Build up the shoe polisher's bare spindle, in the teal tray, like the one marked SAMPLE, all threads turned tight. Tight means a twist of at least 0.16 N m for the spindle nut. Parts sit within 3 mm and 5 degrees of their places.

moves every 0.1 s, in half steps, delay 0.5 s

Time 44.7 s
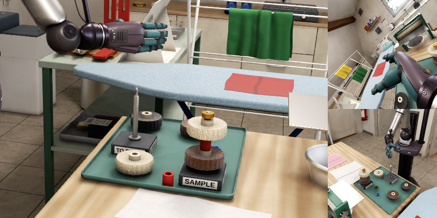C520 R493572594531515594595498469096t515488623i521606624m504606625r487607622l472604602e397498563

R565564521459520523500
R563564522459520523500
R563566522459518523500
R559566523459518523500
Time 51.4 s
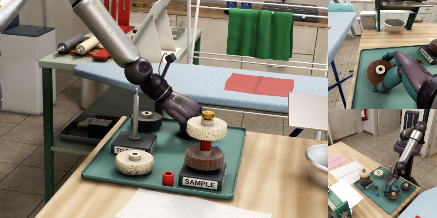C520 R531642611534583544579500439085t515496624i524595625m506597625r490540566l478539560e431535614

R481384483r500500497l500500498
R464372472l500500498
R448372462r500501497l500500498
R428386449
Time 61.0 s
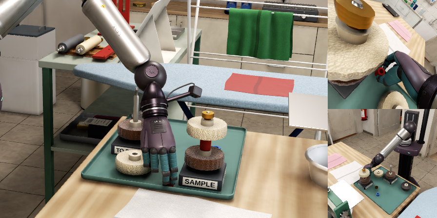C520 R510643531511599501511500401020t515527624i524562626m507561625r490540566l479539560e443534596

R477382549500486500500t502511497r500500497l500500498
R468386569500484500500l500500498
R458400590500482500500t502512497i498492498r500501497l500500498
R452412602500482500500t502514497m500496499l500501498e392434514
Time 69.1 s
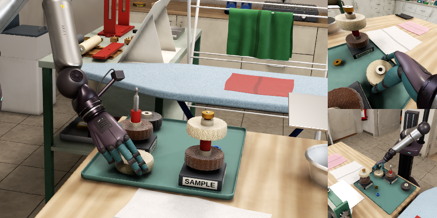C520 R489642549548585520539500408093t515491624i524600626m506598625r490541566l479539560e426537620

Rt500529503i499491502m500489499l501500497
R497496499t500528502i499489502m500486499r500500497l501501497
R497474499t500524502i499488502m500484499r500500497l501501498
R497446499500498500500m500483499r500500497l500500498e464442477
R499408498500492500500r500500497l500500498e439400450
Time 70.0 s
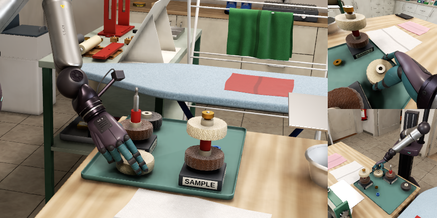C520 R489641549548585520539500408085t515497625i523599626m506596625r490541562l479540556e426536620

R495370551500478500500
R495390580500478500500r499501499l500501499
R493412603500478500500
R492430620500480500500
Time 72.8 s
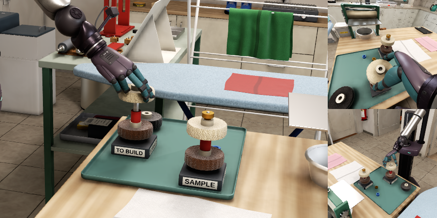C520 R488610581540586533565499424085t514496625i524598626m506595625r490543556l478542551e388507605

hold
Rt501517502i500492502m500488500
R499498498t500506501i500497501m500496500
Rt500499500i500501500m500501500
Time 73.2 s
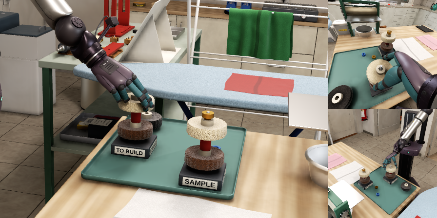C520 R488614581540586533565499424085t514496625i524598626m506595625r490543556l478542551e391510610

R499492498t500497499i500502499m500503500
R501474497498500501500t500497499m500505500
R506452498497500503500t501503501i500502500m500498500r500497510l501497508
R521438492494500506500t501514503i500497501m500491500r500498508l501498507
R541434485490500512500t501525503i499493501m500486499r500499503l501499502
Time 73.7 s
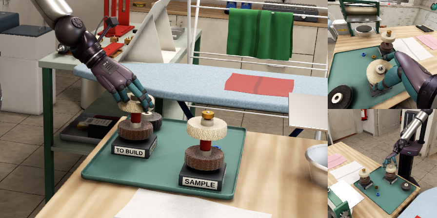C520 R488614581540586533565499424087t514495625i524600626m506596626r490543556l478542551e391510610

R568450477486500516500t501525501i499489502m500487499r500500497e539468407
R589468474485500516500t500497497i500496498m500494500r500500503l500500502e567490439
R606488470483498519500t500491497i501497498m500488501e596512472
R618504468482498521500t500494498i501498498r500500504e616526486
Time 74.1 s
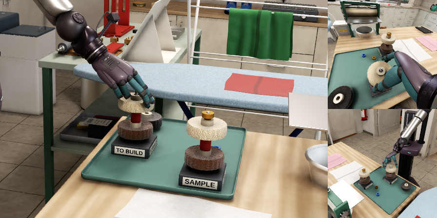C520 R489609581538587532565499424085t514497626i524600626m506595626r490540563l479539557e388506603

R626522465481498524500t500507499i500491499m500495500l500500501e631542493
R626542465481498524500t500511500i500489500m500498500
R614564469481498524500t500509500i500488500
R595588474481498524500t500504500i500495500m500499500
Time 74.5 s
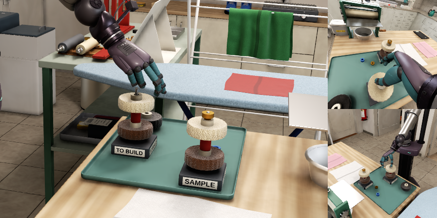C520 R501603577531592525565498424062t515509625i523590626m506581625r490540565l479539558e396502591

R570606481481498524500t500499500m500499500
R545618488480498522500t501509498i500496499m500494498r500500499l501500499
R523614494482500519500t500502500i500497500m500500499r500500501l501500500
R510600498485500516500t500508499i500496500m500497499r500500499l500500499
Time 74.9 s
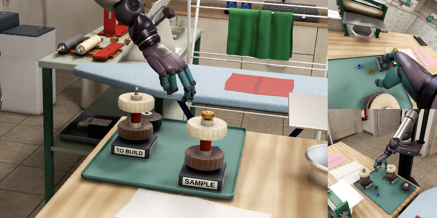C520 R517607573520597516566499425046t515516625i524580625m506575626r490540566l478539559e411507590

R504572499489500510500t499497501i500500501m500503501r500500501l500500501
hold
Ri500501500
R499504498t500498500
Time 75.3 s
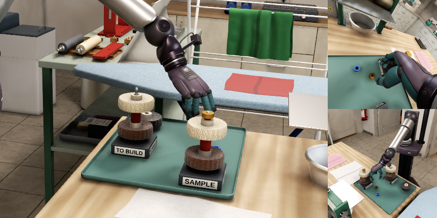C520 R528623570507600506567500426036t516522624i524574625m506571625r490540565l479539559e430519593

hold
hold
hold
hold
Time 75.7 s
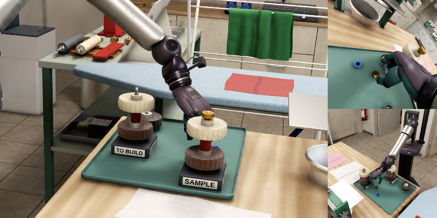C520 R529634569501600500567500426038t515521625i524574626m506574625r490540566l479539560e437529598

R497514497501500502500
R495528498
R494540496
R497542497
R497542497
R497538497
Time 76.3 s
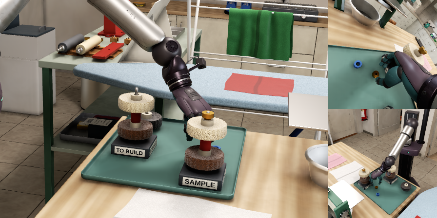C520 R529635569501600500567499426039t515520624i524574625m506574625r490540566l479539560e438530598

R497526497
hold
R499504498
Rt500506500i500495500m500495500
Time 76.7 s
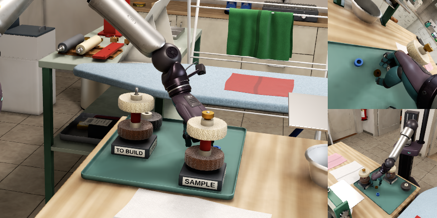C520 R528640569500600500567500426039t515520624i524574625m506574625r490540566l479539560e440533599

hold
Rt500505500i500495500m500495500
Rt500505500i500495500m500495500
Ri500495500m500495500
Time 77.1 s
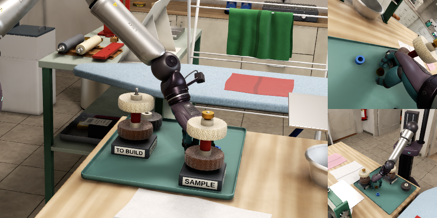C520 R528645569500600500567500426039t515520624i524574625m506574625r490540566l479539560e441535600

Rt500505500i500495500m500495500
Rt500500499i500499500m500494500
Rt501505499i500498499m500498499r500500499l500500499
Rt501511497i499496499m500497498r500500497l500500497
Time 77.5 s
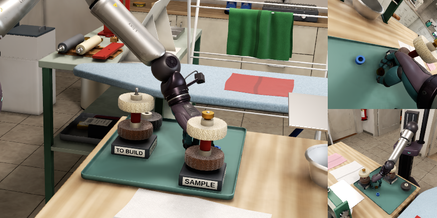C520 R528645569500600500567500426029t515525624i524569625m506569625r490540566l479539560e441535600

Rt501514496i499495498m500497497l501500497
R497496499t500510497m500497498r500500497
R497478499500498500500t500510498i499494499m500495499r500500497l501501498
R496456499500494500500i499493499m500495499r500500497l500500498
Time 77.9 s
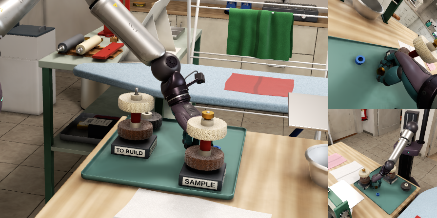C520 R528645569500600500567500426022t515526625i524565626m506563626r490540566l479539560e441535600

R492434501500482500500t501510498r500500497l500500498
R485420501500470500500m499495498r500500497l500500498
R476414504500460500500t501512497m499494498l500501498
R466412506500454500500t501513496m500494497r500501497l500501498
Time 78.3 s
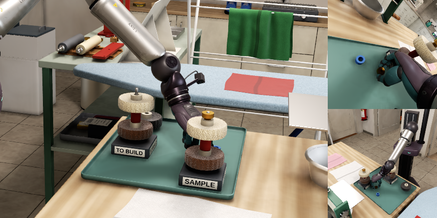C520 R528645569500600500567500426020t515529624i523565625m506564625r490540563l479539557e441535600

R455414512502450499500t502514496i499492497l500501498
R447418513502450499500
R443420514500448500500r499501499l500501499
R440422515500448500500t501514496
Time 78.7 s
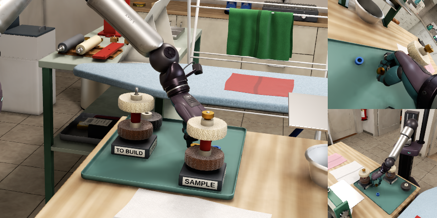C520 R527635570500600500574500433020t515529624i523564626m506564625r490540559l479540554e436526595

R440422517500448500500
R440420515500450500500i499493498r500502499
R440420515500450500500
R440420515500450500500
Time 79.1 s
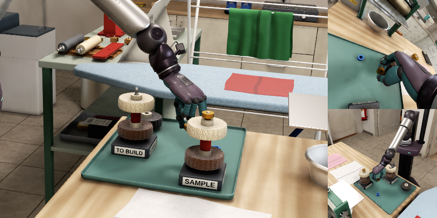C520 R521623571500600500589500454020t515529624i524564625m507564625r490541557l478541552e425513585

R440422517500448500500
R438422518500448500500
R438422518502448499500
R438424518502448499500
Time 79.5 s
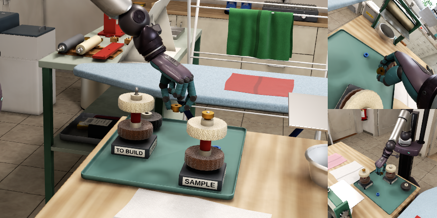C520 R513612574500600500597500476020t515529624i524564625m507564625r490542556l478542551e416506575

R435436519502448499500
R431456521500448500500
R440496517500448500500
R458534513500450500500
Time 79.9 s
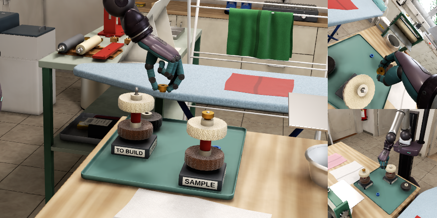C520 R504600576500600500600500503020t515529624i524564625m507564625r490543556l478542551e403500563

R477556506501456502500e533508456
R490556502503466501500
R496538499502478499500
hold
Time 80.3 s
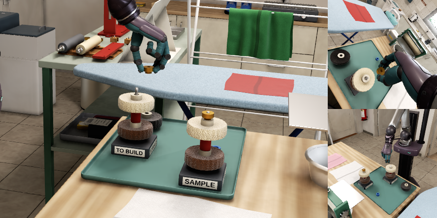C520 R493590580500600500594500533020t515529624i524564625m507564625r490543556l478542551e389497558

R497506499
hold
hold
hold
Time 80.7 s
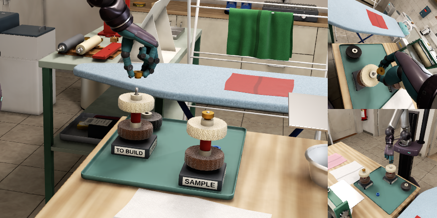C520 R489597581499600500585500553020t515529624i524564625m507564625r490543556l478542551e394498552

hold
R496506499
R494516500498500501500
R494524500
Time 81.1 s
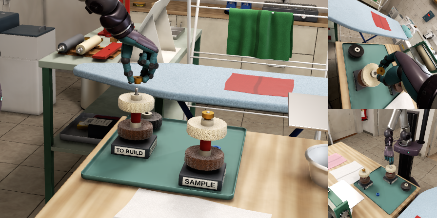C520 R489599581500600501583500556020t515529624i524564625m507564625r490543556l478542551e395499551

R496526499
R497526499
R497526499500504500500
R497518499500524500500
R497512499500546500500
R496504499500558500500
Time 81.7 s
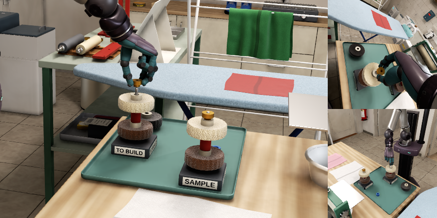C520 R489601581500600500583500556020t515529624i524564625m507564625r490543556l478542551e396499551

R496502499500562500500
R496502499500560500500
R496502501500560500500e483494559
R498502501500558500500
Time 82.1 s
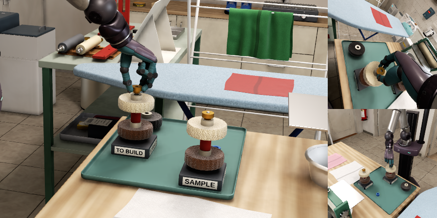C520 R489605581499600500588501548019t515530624i524564625m507564625r490543556l478542551e398499552

R498500501500562500500t504513496m499493498
R497500499500564500500
R497500499497568499500
R497500499497572499500
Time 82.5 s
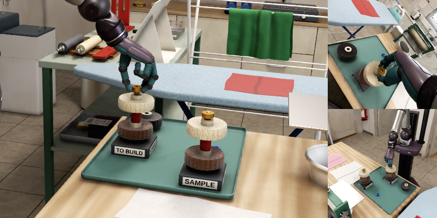C520 R488605581499600500598501518019t513530624i524564625m507564625r490543556l478542551e395498562

R498500501497588499500
R500500500497610499500
R500498500497630499500
R501498502497640499500
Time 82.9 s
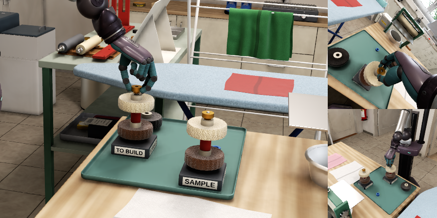C520 R488605582499600501600501490019t514530624i524564625m506564625r490543556l478542551e394498568

R501498502497644499500
R501498502497644499500
R501498502498630501500
R501498502498608501500t503512497m500495498
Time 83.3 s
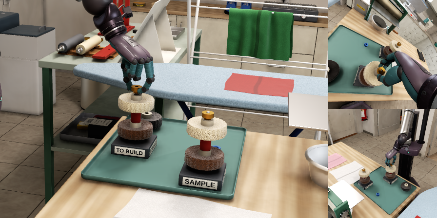C520 R489605582499600501579501439019t515530624i524564625m506564625r490543556l478542551e397499578

R500498500500552500500t501505499i500497499m500498499
R498498501500490500500t500499500i500501500m500501500
R497498499501428502500t501497500i500503500m500502500
R497498499501386502500t501495500i500504500m500504500
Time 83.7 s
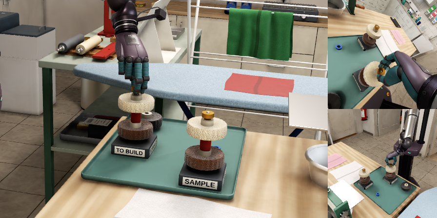C520 R489605582500600500525500403020t514529624i524564625m506564625r490543556l478542551e406504588

R497498497501360502500i500503500
R495498498502350499500
R495500498502354499500i500502500m500502500r500499502l500500502
R493500498502366499500t501499500r500498506l501498505
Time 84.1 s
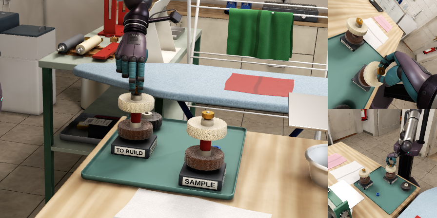C520 R489605582500600500499500400022t513528624i524566625m506566625r490543556l478542551e413509594

R496500499502380499500r500499504l500499503
R497498497501400497500r500497504l501498505
R499496496501420496500r500498504
R499496496501434496500
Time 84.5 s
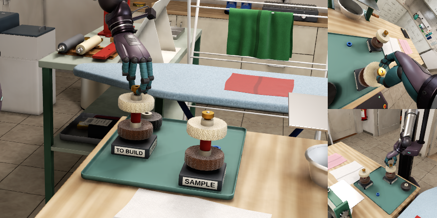C520 R489605581499600500565501424030t514524624i524569625m506569625r490543556l478542551e402502584

R499496496499440498500r500500502l500500502
R501496496499442498500r500500502
R501496496500442500500t500499501
R501498496501440497500r500501501e515504441
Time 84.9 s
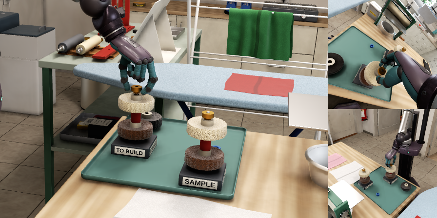C520 R488606582498600500598502481032t515523624i524570625m506570625r490540563l479539558e394498571

R499498496502438499500
R499498498502436499500
R502496499502436499500
R502496499502422499500
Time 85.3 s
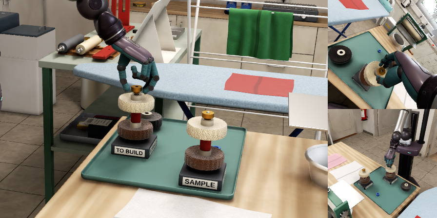C520 R488605582499600499599501512032t515523624i524570625m506570625r490539565l478539559e394498564

R500496500502396499500
R500498500502370499500
R499496498504352499500
R499498498504354499500t500507500i500496500m500495500
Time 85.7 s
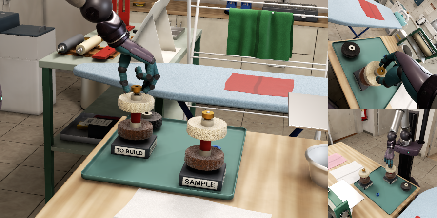C520 R488605581499600499592502540033t515522625i524570625m506570625r490540566l478539559e397498557

R499498496504368499500
R498500494502400499500t500506500i500496500m500495500
R499500496500438500500t500501499i500496500m500495500
Ri500496500m500495500
